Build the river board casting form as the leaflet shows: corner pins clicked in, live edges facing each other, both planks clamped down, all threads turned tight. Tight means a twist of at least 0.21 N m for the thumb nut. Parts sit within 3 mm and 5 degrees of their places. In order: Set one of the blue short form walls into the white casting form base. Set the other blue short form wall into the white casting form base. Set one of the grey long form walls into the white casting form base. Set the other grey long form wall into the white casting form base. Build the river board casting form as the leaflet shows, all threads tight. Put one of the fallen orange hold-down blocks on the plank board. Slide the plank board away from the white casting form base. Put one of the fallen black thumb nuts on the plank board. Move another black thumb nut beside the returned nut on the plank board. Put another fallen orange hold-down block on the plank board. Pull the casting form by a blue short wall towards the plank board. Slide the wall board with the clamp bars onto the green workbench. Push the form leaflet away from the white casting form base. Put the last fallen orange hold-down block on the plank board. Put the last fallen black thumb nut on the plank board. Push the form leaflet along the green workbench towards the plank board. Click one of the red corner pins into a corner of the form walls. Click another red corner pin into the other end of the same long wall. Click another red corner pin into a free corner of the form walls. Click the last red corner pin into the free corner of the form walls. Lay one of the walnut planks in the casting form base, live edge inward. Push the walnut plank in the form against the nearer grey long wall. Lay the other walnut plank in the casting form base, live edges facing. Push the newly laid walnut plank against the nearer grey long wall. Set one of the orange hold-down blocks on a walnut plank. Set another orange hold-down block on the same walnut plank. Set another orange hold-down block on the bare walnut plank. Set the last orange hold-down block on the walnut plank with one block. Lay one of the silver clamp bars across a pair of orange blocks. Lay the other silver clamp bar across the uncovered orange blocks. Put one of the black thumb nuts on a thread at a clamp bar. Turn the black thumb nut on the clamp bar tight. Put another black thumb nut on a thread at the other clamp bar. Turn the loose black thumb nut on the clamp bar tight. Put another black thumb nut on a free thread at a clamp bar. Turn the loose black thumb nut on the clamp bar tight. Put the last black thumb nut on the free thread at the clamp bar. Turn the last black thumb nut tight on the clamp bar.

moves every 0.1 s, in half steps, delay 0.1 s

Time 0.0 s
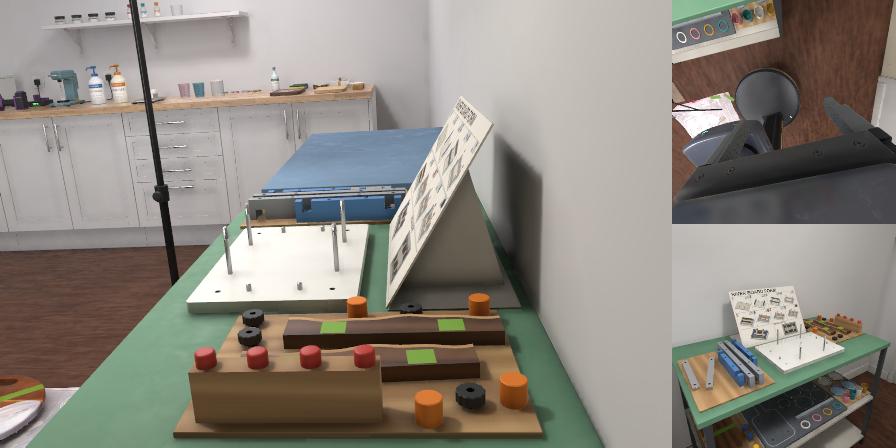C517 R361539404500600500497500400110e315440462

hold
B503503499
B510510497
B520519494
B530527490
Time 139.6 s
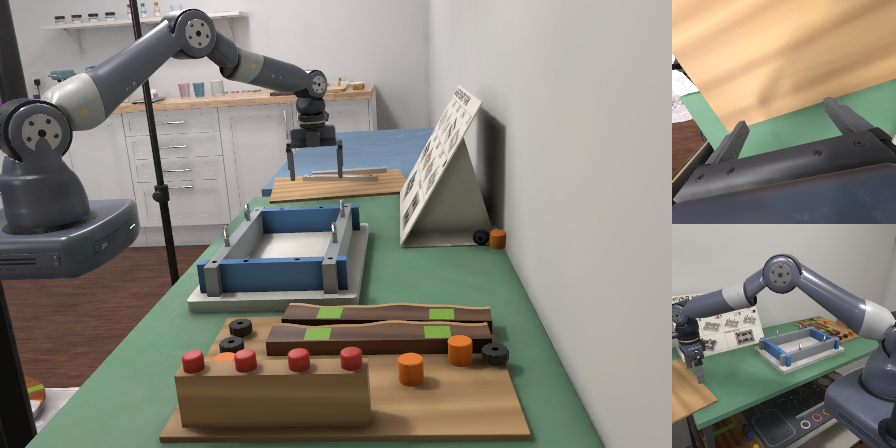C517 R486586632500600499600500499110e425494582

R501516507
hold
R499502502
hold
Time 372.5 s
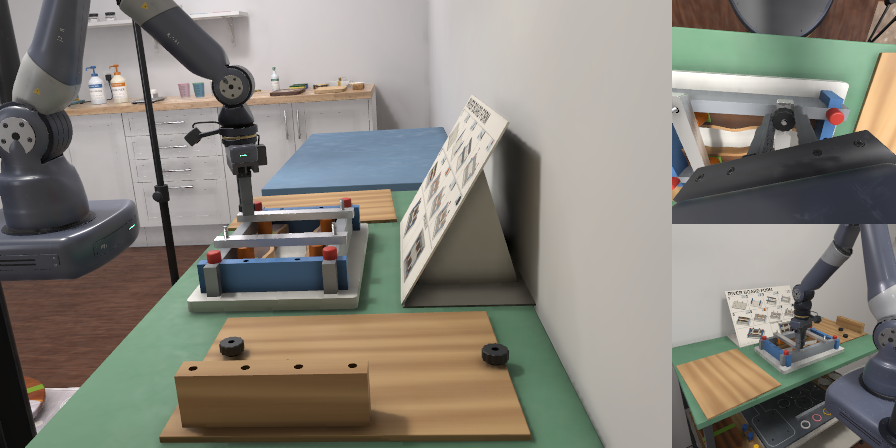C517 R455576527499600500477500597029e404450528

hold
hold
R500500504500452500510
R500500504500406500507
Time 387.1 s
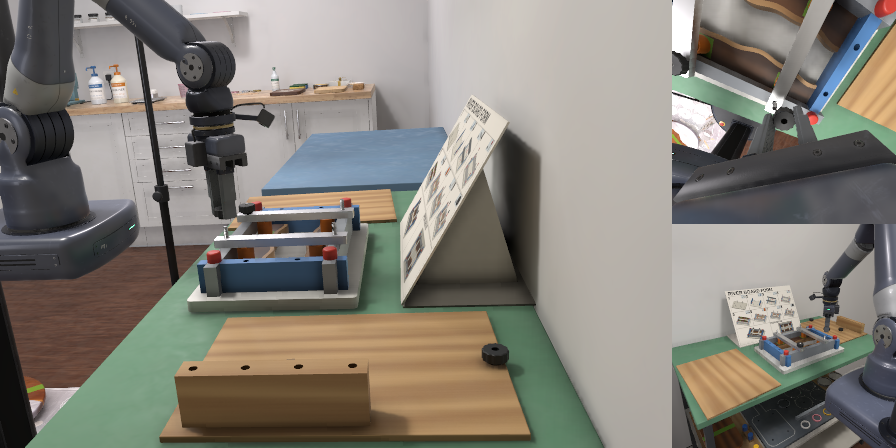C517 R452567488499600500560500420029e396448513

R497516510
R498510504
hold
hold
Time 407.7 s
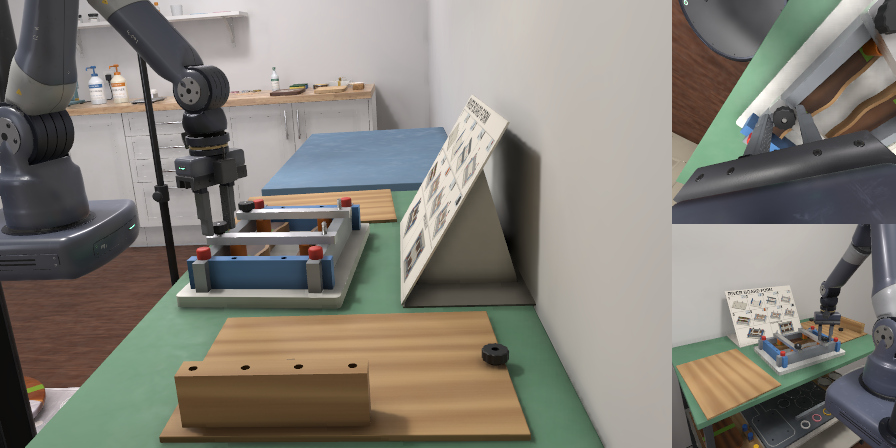C517 R448575495499600500572501569032e399449514

R497500501498612499500
R497500501498610499500
R497500501500608500500
R497500501500610500500
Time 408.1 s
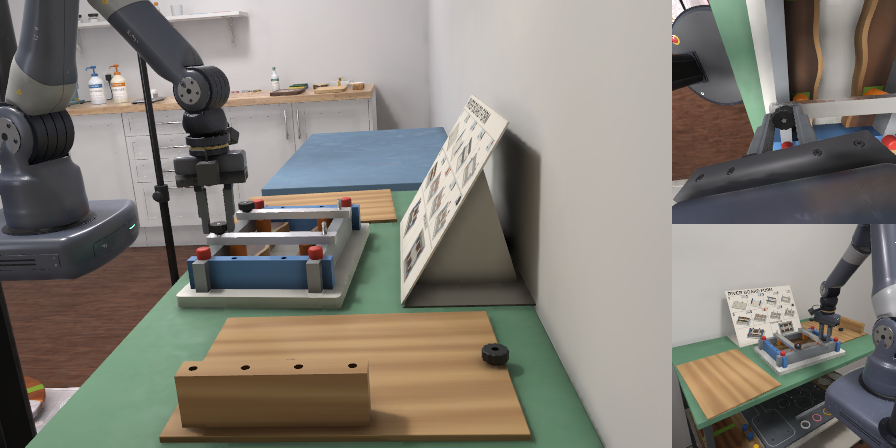C517 R448575495499600500600501493029e399449514

R497500501500612500500
R499500502500610500500
R499500502500610500500
R499500502500610500500
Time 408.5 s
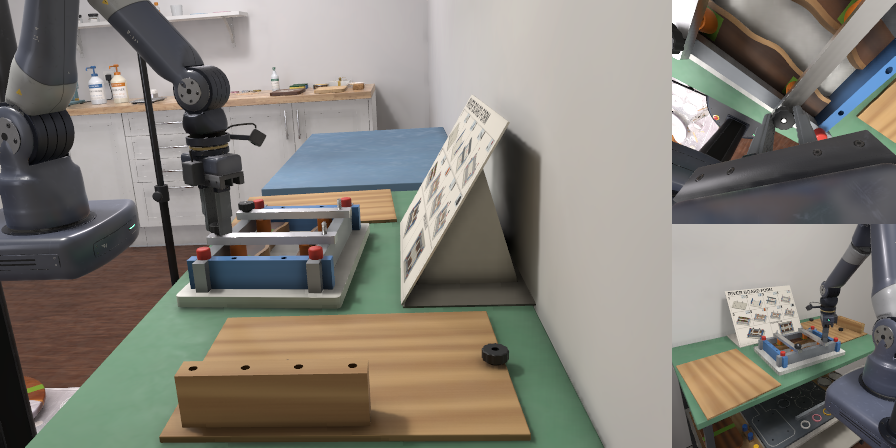C517 R448575495499600500561501421029e399449514

R499500502500610500500
R499500502500610500500
R499500502500610500500
R499500502500610500500
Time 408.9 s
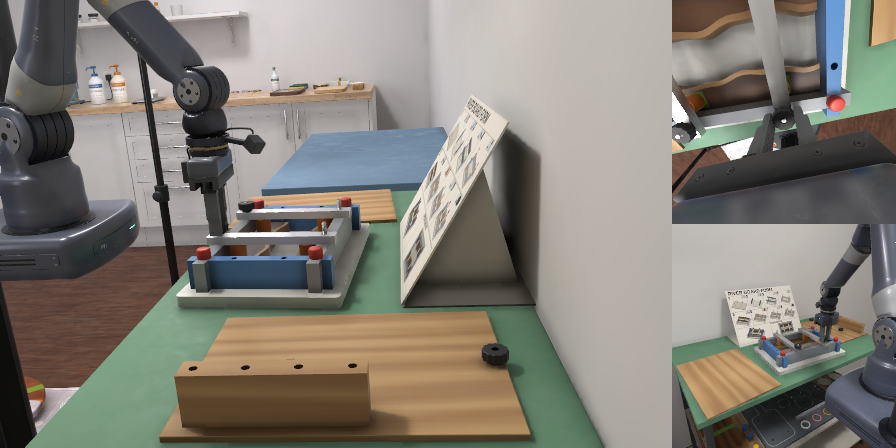C517 R448575495499600501482500402029e399449514

R499500502500610500500
R497500501500612500500
R497500501500612500500
R497500501500612500500
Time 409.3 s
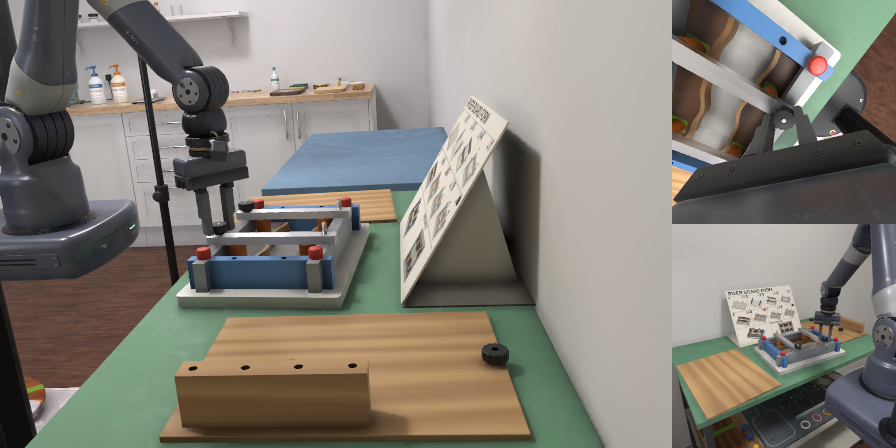C517 R448575495500600501416500446029e399449514

R497500501500610500500
R498500499500610500500
R498500499500610500500
R497500501500610500500
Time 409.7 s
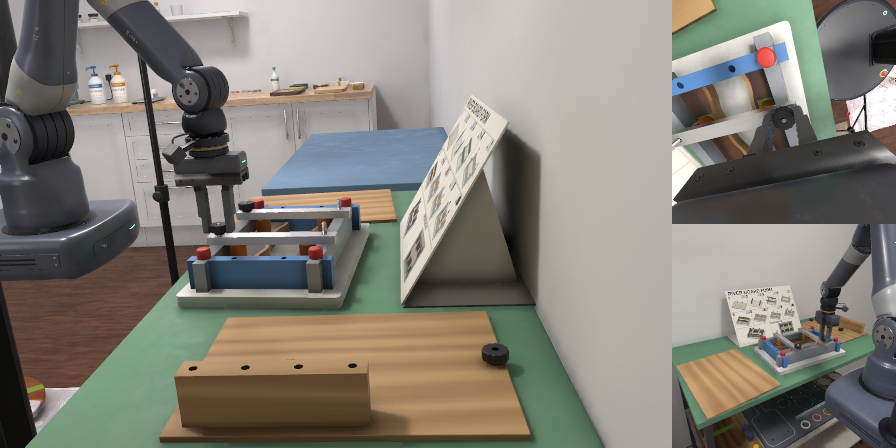C517 R448575495500600500404500527029e399449514

R497500501500608500500
R497500501500610500500
R497500501500612500500
R497500501500610500500
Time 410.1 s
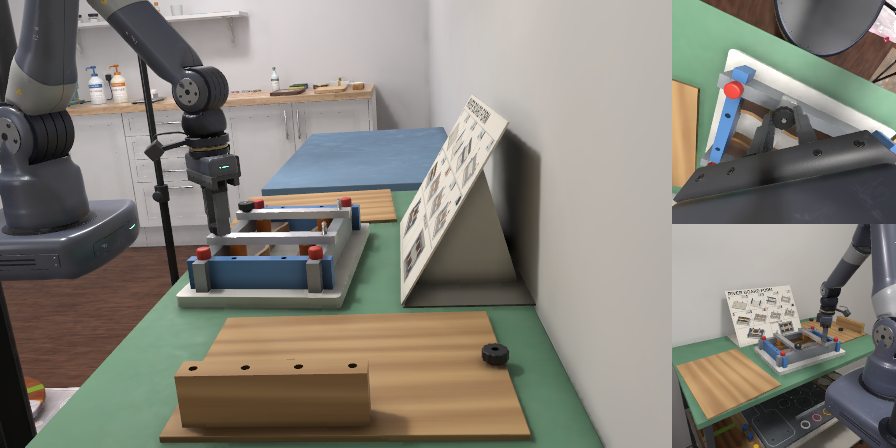C517 R448575495500600500455500589029e399449514

R497500501500604500500
R497500501500564500500
R497500501500522500500
hold
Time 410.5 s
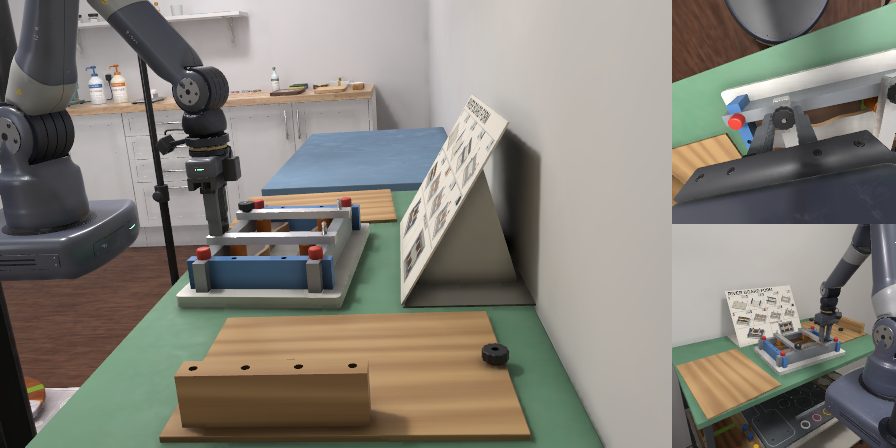C517 R448575495500600500513500599029e399449514

hold
R497500501500452500510
R497500501500406500507
R497500501500390500500
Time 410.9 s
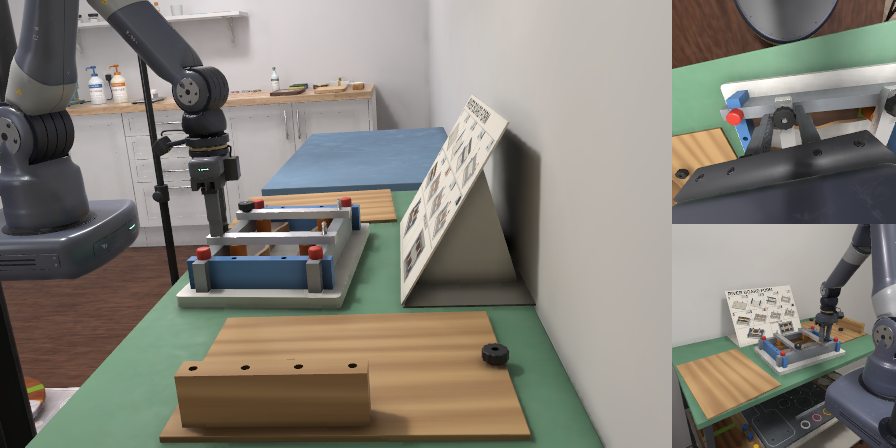C517 R448575495500600500490500600037e399449514

R498500504500388500500
R498500504500388500500
R499500502500390500500
R499500502500390500500
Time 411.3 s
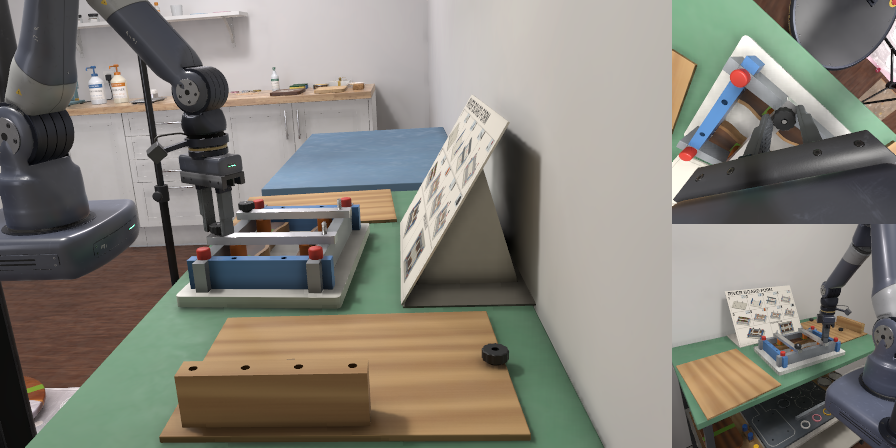C517 R448576495500600500420500560036e399449514

R498500504500388500500
R498498504500392500500
R499498502500390500500
R499500502500390500500
